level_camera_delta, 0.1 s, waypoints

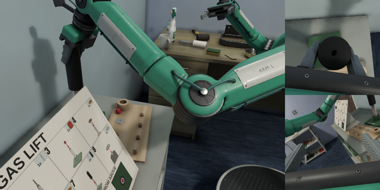R 340 202 1096, -48 7 -87, -82 31 48, 110. L -215 276 701, -43 87 25, 49 -1 87, 49. Camera 549, 2 50 86, 100 -4 0

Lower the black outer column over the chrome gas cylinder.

R501500500500500500500 L501539500500500500490
